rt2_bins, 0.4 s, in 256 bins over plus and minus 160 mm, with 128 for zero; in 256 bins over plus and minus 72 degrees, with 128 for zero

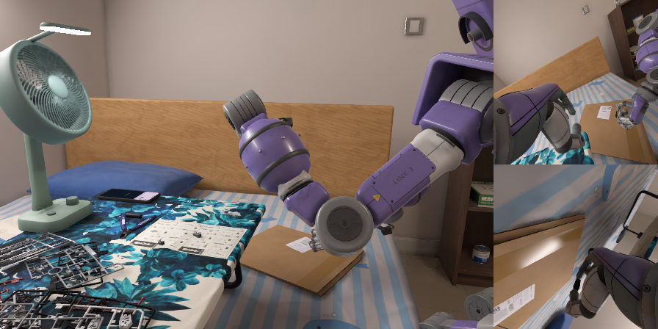R 518 181 99, 94 11 -31, -24 88 -42, 15, tips 17 26 107, 17 67 108, 6 44 68, -10 41 60. L 482 370 324, 11 -26 -96, -75 61 -25, 10, tips 17 -29 107, 17 -65 108, 6 -43 74, -10 -40 66. Camera -267 903 563, 82 -51 -24, -53 -85 1

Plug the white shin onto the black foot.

0 140 140 155 99 101 151 227 128 128 128 128 128 128 128 128 128 128 128 128 136 172 109 141 136 106 229 128 128 128 128 128 128 128 128 128 128 128 128
